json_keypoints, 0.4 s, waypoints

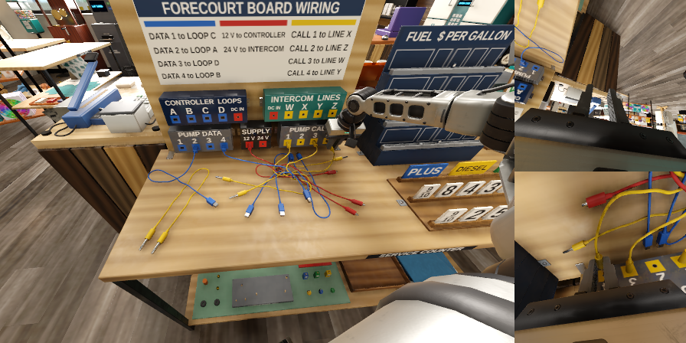R 533 -512 71, 34 -11 -93, 31 95 0, 13. L 445 330 240, 65 0 -76, -1 100 0, 27. Base. Head -23 43. Camera 115 -32 471, 67 -29 -68, -39 -92 0
{"right": {"points": [492.3, -498.3, 182.9, 528.1, -527.2, 70.9, 538.0, -496.2, 70.8]}, "left": {"points": [367.2, 330.0, 331.9, 444.6, 353.6, 240.2, 444.8, 306.9, 240.3]}, "base": [0.0, 0.0, 0.000], "head": [-0.403, 0.750]}

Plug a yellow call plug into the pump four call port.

{"right": {"points": [512.3, -505.6, 182.5, 552.4, -528.8, 71.4, 558.7, -509.3, 71.4]}, "left": {"points": [368.0, 330.0, 331.7, 445.3, 353.5, 240.0, 445.5, 306.8, 240.1]}, "base": [-0.2, 0.1, 0.000]}
